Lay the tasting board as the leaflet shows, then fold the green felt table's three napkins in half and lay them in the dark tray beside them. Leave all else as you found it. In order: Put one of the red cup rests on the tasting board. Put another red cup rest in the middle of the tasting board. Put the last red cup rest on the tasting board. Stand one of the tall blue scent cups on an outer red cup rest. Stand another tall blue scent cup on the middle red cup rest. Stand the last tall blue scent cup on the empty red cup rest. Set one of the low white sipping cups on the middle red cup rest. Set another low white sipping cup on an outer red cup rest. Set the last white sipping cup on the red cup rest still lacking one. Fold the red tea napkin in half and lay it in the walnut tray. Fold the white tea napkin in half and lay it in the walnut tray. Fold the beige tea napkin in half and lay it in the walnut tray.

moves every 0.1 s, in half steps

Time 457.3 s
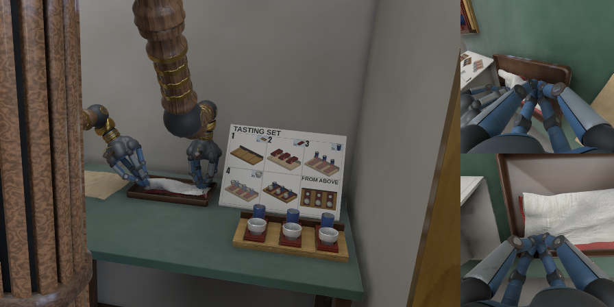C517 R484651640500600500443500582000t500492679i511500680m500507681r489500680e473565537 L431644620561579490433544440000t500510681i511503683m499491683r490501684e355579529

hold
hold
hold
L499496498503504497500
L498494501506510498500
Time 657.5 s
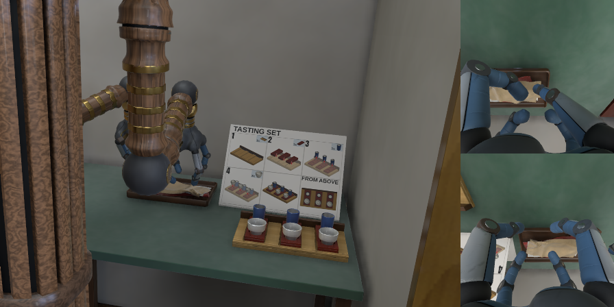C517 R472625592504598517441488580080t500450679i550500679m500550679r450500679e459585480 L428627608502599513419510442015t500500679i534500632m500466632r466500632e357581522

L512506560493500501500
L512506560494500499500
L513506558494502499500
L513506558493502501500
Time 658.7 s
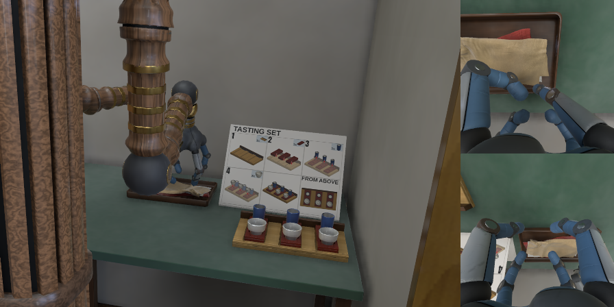C517 R472625592504598517441488580080t500450679i550500679m500550679r450500679e459585480 L436638645500600499418499443015t500500679i534500632m500466632r466500632e376557560

L504546527502500499500
L503542523
L504532517
L502522512
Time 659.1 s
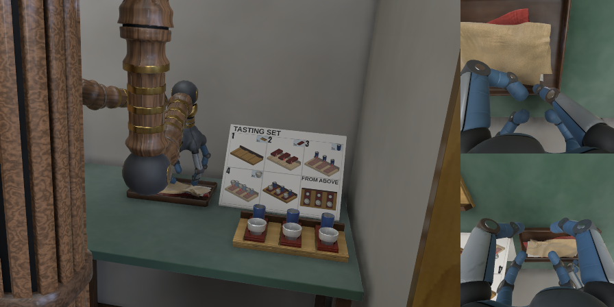C517 R472625592504598517441488580080t500450679i550500679m500550679r450500679e459585480 L437647650500600499418499443015t500500679i534500632m500466632r466500632e381549567

L498512504
L497504500
hold
hold
hold
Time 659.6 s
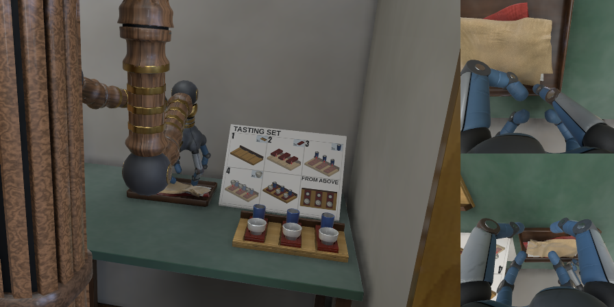C517 R472625592503598517441488580080t500450679i550500679m500550679r450500679e459585480 L437648651500600500418500443015t500500679i534500632m500466632r466500632e381547568

hold
L497498497
L497500497
L497502497
L499502498
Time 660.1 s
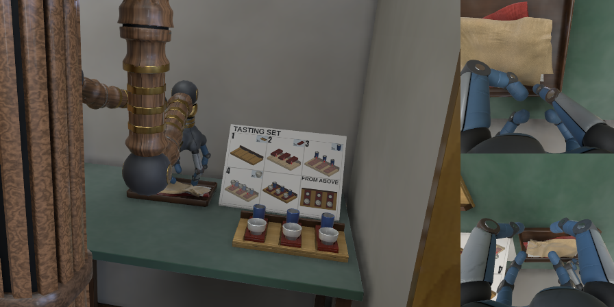C517 R472625592503598517441488580080t500450679i550500679m500550679r450500679e459585480 L437649651500600500418500443015t500500679i534500632m500466632r466500632e382547568

L499502498
L499500498
L499502498
L497502497
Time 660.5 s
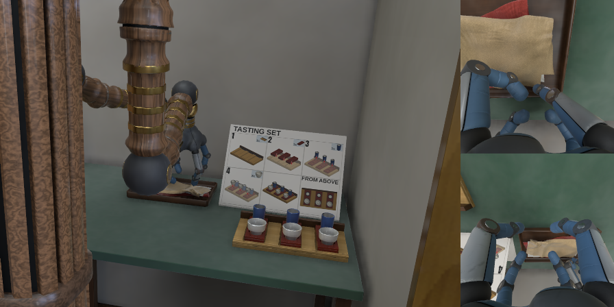C517 R472625592503598517441488580080t500450679i550500679m500550679r450500679e459585480 L438650651500600500418500443015t500500679i534500632m500466632r466500632e383545569

L497502497
L496504495
L497502497
L497502497
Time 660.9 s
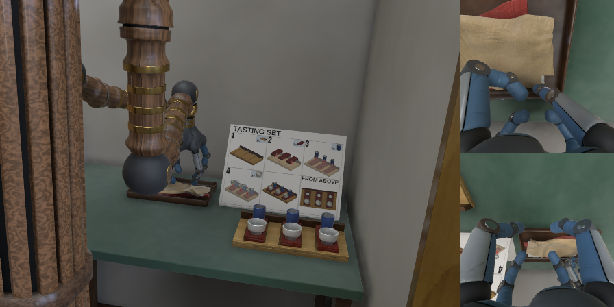C517 R472625592503598517441488580080t500450679i550500679m500550679r450500679e459585480 L438651651500600500418500443015t500500679i534500632m500466632r466500632e383545569

L497502497
L497502497
L497502497
L496504495
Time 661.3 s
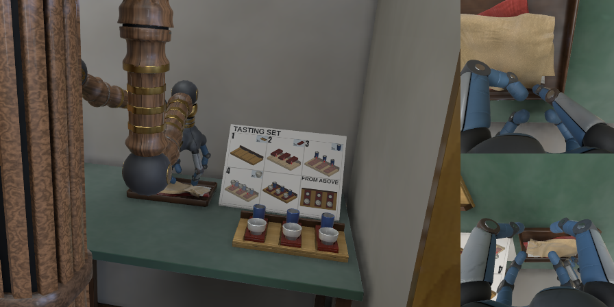C517 R472625592503598517441488580080t500450679i550500679m500550679r450500679e459585480 L438652652500600500418500443014t500499678i534500632m500466632r466500632e384543570

L497496497
L497496497
hold
hold
Lt500501501
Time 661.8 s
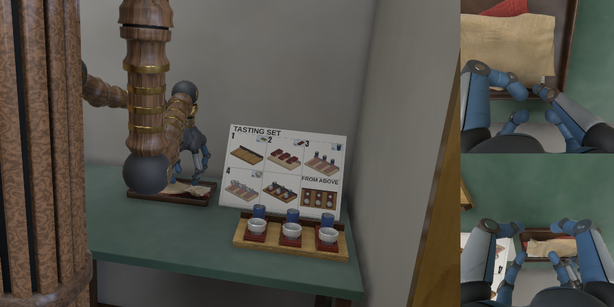C517 R472625592503598517441488580080t500450679i550500679m500550679r450500679e459585480 L438652652500600500418500443014t500499678i534500632m500466632r466500632e384544570

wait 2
L496498495t500502501
hold
L496500495
Lt500502501
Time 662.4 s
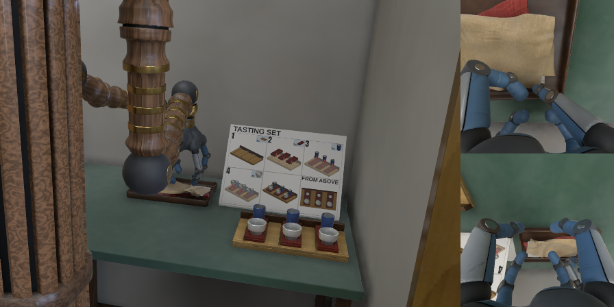C517 R472625592503598517441488580080t500450679i550500679m500550679r450500679e459585480 L438652651500600500418500443014t500499678i534500632m500466632r466500632e384544570

L495500497
L492500496t500503501
L490500498
L490500498
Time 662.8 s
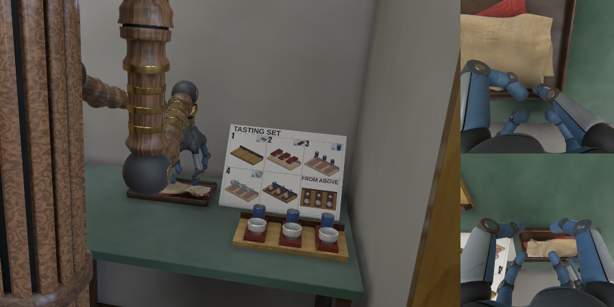C517 R472625592503598517441488580080t500450679i550500679m500550679r450500679e459585480 L437652652500600500418500443014t500499678i534500632m500466632r466500632e383544570

L489500496t500503502
L489500496t500503502
L489500496
L489500499t500504502
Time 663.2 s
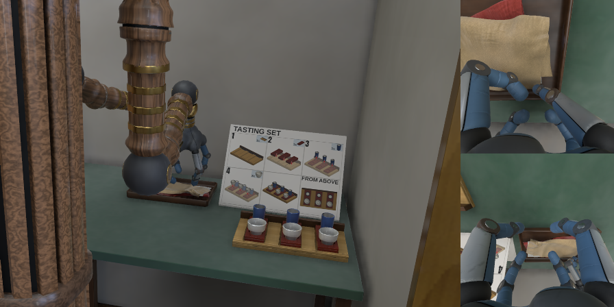C517 R472625592503598517441488580080t500450679i550500679m500550679r450500679e459585480 L436652652500600500418500443014t500499678i534500632m500466632r466500632e382546569

L489500499
L490500498
L490500498
L490500498t500504502
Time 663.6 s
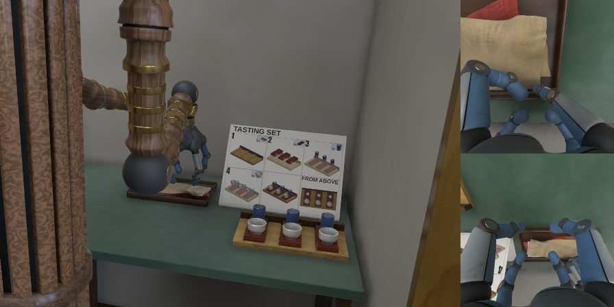C517 R472625592503598517441488580080t500450679i550500679m500550679r450500679e459585480 L434652652500600500418500443015t500500678i534500632m500466632r466500632e381547569

hold
hold
Lt500503502
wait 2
L493500495
L492500496
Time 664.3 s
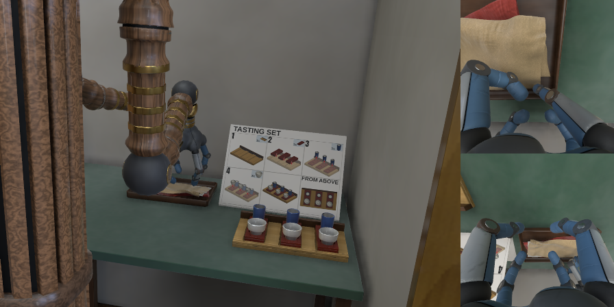C517 R472625592503598517441488580080t500450679i550500679m500550679r450500679e459585480 L434652652500600500418500443015t500500679i534500632m500466632r466500632e380547568

L492502496
L490500498
L489500496
L489502496
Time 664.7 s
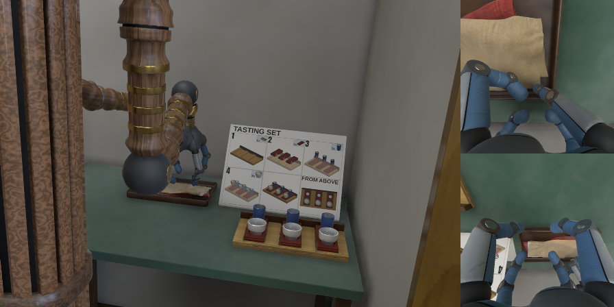C517 R472625592503598517441488580080t500450679i550500679m500550679r450500679e459585480 L433652652500600500418500443015t500500679i534500632m500466632r466500632e379548568

L489502496
L488500497
L489500496
L491502495
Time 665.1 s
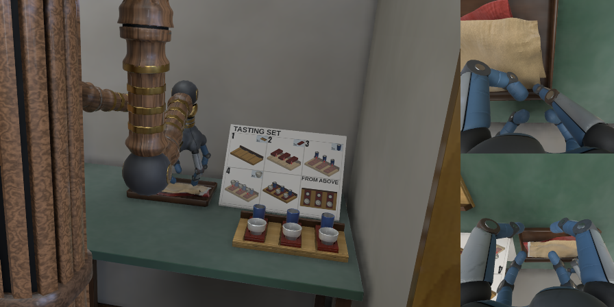C517 R472625592503598517441488580080t500450679i550500679m500550679r450500679e459585480 L431652652500600500418500443015t500500679i534500632m500466632r466500632e378550567

L491502492
L491500489
L493502488
L494502489
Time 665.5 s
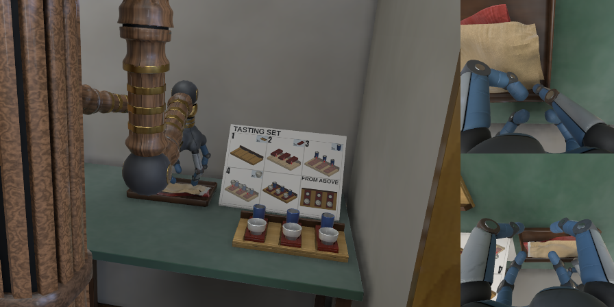C517 R472625592503598517441488580080t500450679i550500679m500550679r450500679e459585480 L430652651500600500418500443015t500500679i534500632m500466632r466500632e376552565

L495502491t500503501
L497502493
hold
hold
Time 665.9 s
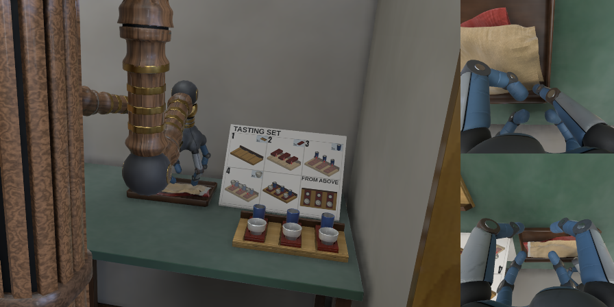C517 R472625592503598517441488580080t500450679i550500679m500550679r450500679e459585480 L430652650500600500418500443015t500500678i534500632m500466632r466500632e376553564

L497490497
L496480495t500503502
L497468497501500502500t500499500
L496456495
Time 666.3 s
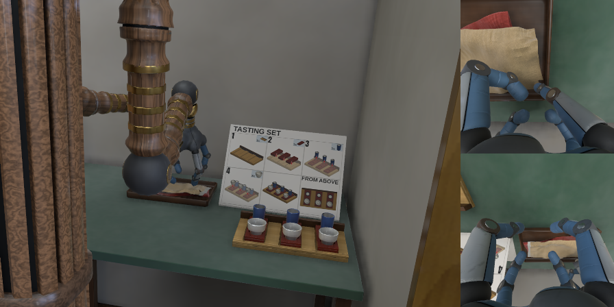C517 R472625592503598517441488580080t500450679i550500679m500550679r450500679e459585480 L429648650500600500418500443018t500503680i534500632m500466632r466500632e375555563

L496446485t500497499
L496444475
L496442470
L494446464
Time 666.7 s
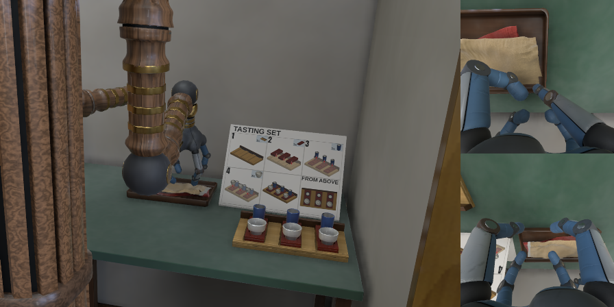C517 R472625592503598517441488580080t500450679i550500679m500550679r450500679e459585480 L429636645500600501418500443015t500500679i534500632m500466632r466500632e371560558

L494456454500500500500
L492468445503500500500
L490482439504500499500
L489490435507500499500
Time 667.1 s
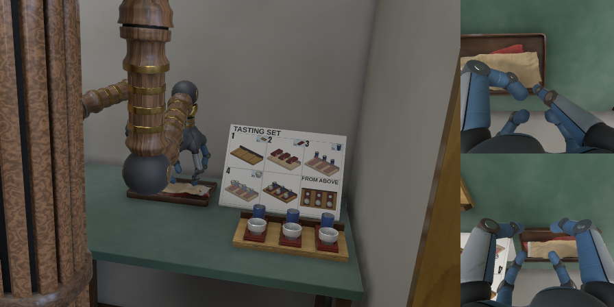C517 R472625592503598517441488580080t500450679i550500679m500550679r450500679e459585480 L428629635501600504418502443015t500500679i534500632m500466632r466500632e367568548

L487494433507500499500
L489494432507500499500
L489494435507498499500
L490494433507498499500
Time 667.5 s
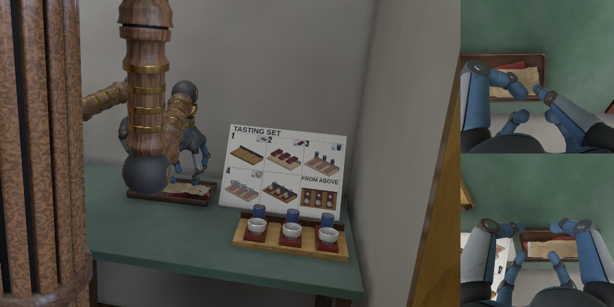C517 R472625592503598517441488580080t500450679i550500679m500550679r450500679e459585480 L426628621501599510419507442015t500500679i534500632m500466632r466500632e361576533

L489494432507500499500
L489494435506500498500
L489494442504500499500
L491494451504500499500
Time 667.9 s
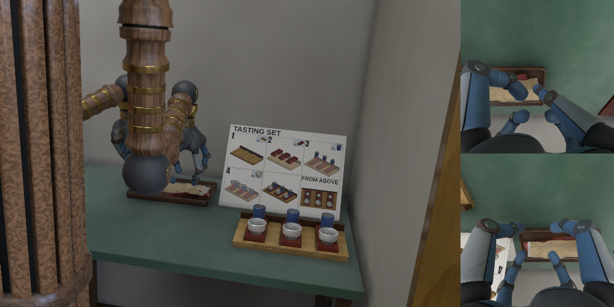C517 R472625592503598517441488580080t500450679i550500679m500550679r450500679e459585480 L424626607503599515419511443015t500500679i534500632m500466632r466500632e355581520

L494496464503500500500
L496498475503500500500
L497498487
hold
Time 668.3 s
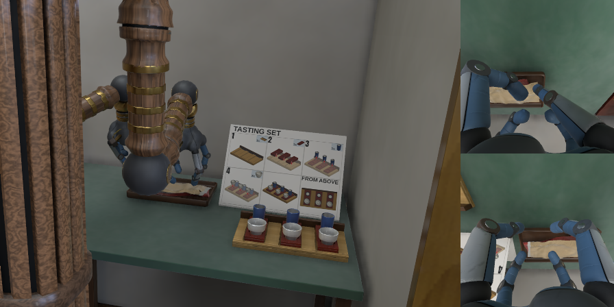C517 R472625592503598517441488580080t500450679i550500679m500550679r450500679e459585480 L423626602503598518419513443015t500500679i534500632m500466632r466500632e353583515

hold
L499500498
hold
hold
L500500497
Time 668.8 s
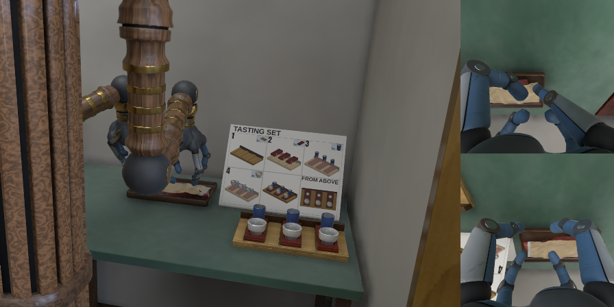C517 R472625592503598517441488580080t500450679i550500679m500550679r450500679e459585480 L423626602503598517419512443015t500500679i534500632m500466632r466500632e353583515

hold
L499500498
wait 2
Lt500506502i501500505m500499505r499500504
Lt500533510i511500525m500488525r489500524
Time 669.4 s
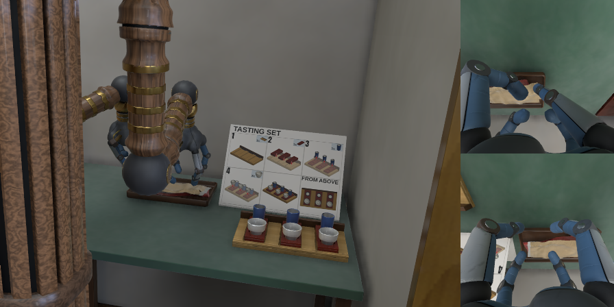C517 R472625592503598517441488580080t500450679i550500679m500550679r450500679e459585480 L423626602503598517419512443019t500504680i535500635m500465635r465500635e353583515

Lt500572511i540500545m500460545r460500544
Lt500585502i559500540m500441540r441500540
Lt500575490i557500521m500443521r443500521
Lt500542488i534500504
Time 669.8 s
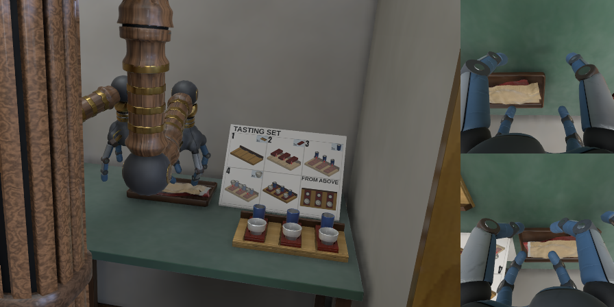C517 R472625592503598517441488580080t500450679i550500679m500550679r450500679e459585480 L423626602503598517419512443177t500599684i597500681m500403681r403500681e353583515

Lt500519492i519500498m500481498r481500498
hold
Lt500503499
hold
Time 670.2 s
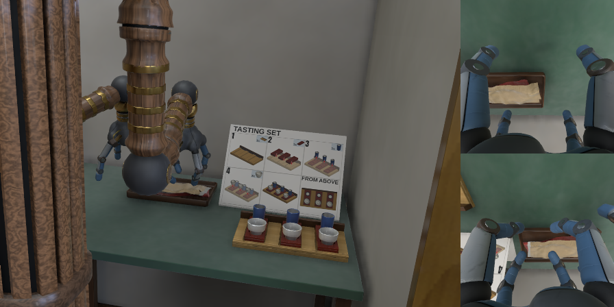C517 R472625592503598517441488580080t500450679i550500679m500550679r450500679e459585480 L423626602503598517419512443196t500611679i609500679m500391679r391499679e353583515

Lt500499500
Rt500499500i501500500m500501500r499500500 Lt500499500
R498498494t500493500i507500500m500507500r493500500 L495498494
R496496488502500499500t500488500i512500500m500512500r488500500 L493496488
R493494482503500500500t500484500i517500500m500516500r484500500 L488494482503498500500
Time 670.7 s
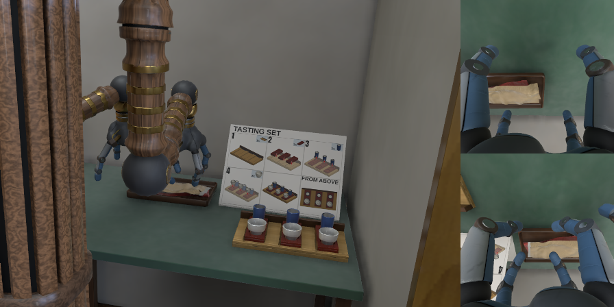C517 R472625591504598518441488580092t500444679i555500679m500556679r444500679e458585479 L423626601503598517419512443196t500610679i609500679m500391679r391499679e353583514

R491492476504500499500t500483500i518500500m500517500r482500500 L486492476504498499500
R491490469504500499500t500482500i519500500m500518500r482500500 L481490469504500499500
R488492463504500499500t500482500i518500500m500519500r481500500 L477490465504500499500
R488492463506500498500t500483500i518500500m500519500r482500500 L476490463507500499500
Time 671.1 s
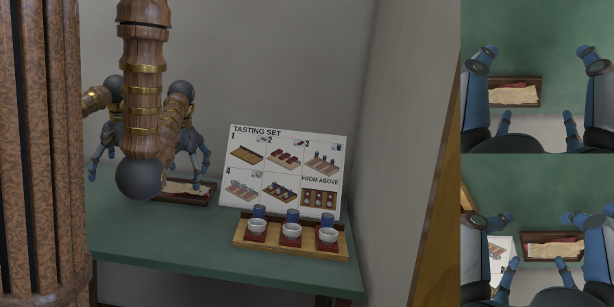C517 R470623585504598521441486579137t500421679i578500679m500577680r423500679e456585471 L419624595504598520419515443196t500610679i609500679m500391679r391499679e349584506

R488492463507500499500t500482499i518500499m500518499r482500499 L477492462507500499500
R487490462506500501500t500483499i518500499m500518499r482500499 L477492462504500499500
R488490463504500499500t500482499i518500499m500518499r482500499 L477490462504500499500
R488492463504500499500t500489501i515500500m500515500r485500500 L476490463506500501500
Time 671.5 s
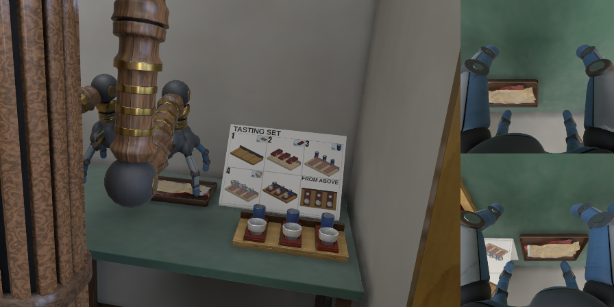C517 R468622577504597525441482579183t500398678i601500679m500601679r399500679e454585461 L414622587504597525420518443196t500610679i609500679m500391679r391499679e344585496

R488492463506500498500t500494501 L477492462506500501500
R487492462506500498500t500495500 L477492462504500499500
R487492462504500499500t500497499 L477490462506500498500
R488490463504500499500t500499500 L477490462507498499500
